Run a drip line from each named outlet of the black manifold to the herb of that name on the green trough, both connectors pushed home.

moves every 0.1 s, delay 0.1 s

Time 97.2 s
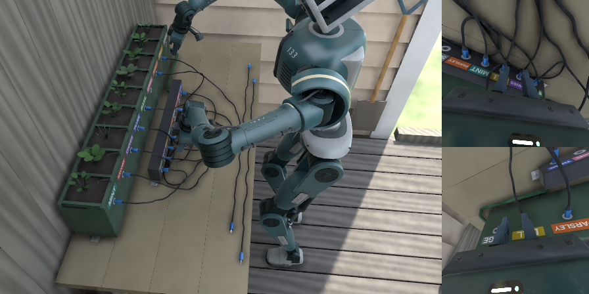C551 R451749587472595517473509404026e529677611 L462773471468595506508509401027e497691403

R542510511499520500500e523499516 L525497464498480499500
R542514511499520500500 L524500462499480499500
R541516510499520500500 L523502462499480500500
R542517510499520500500 L523503461499480499500
R542517511499520501500 L523503462498480499500
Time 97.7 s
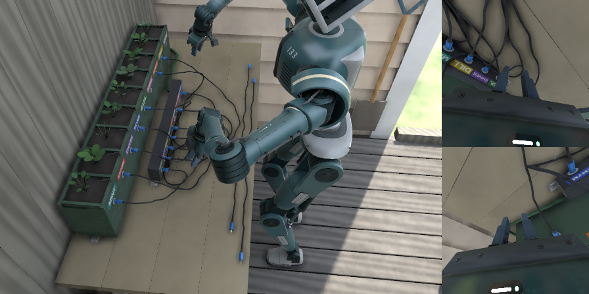C551 R473755592479595524441507420026e541678620 L475772452469595493543507410027e506690390

R542516511499520501500 L523503462498480499500
R543516511499520501500 L523503462499480499500
R542516511499520501500 L523503461499480499500
R541516511499520501500 L523503461499481499500
R541516510499520501500 L524503462499481499500
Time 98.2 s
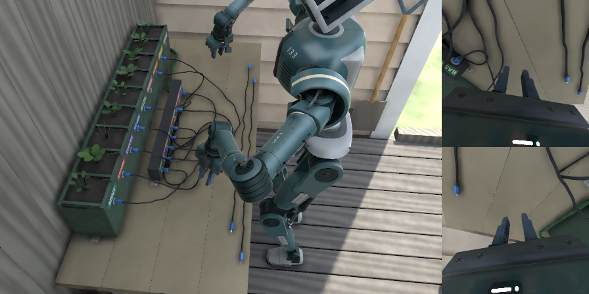C551 R494763598486595528416504446026e555683627 L487773432475595481572505431027e518691378

R542516510500520500500 L524502463499480499500
R541516510500520500500 L523503463499480498500
R540515510500520501500 L522504464499480498500
R538514510500520501500 L521507465499480499500
R536514510500519501500 L520509468499481499500
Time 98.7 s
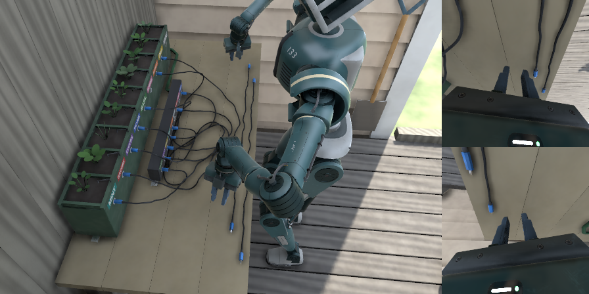C551 R516772604495595531402502479026e571689630 L499775413486595473592502460027e536692367

R532513509500518501500 L518509471499482499500
R528511507500516501500 L515509476500484499500
R521508505500512501500 L511507482500488499500
R512505504500507500500 L506505489500492499500
R506502502500504500500 L503502495
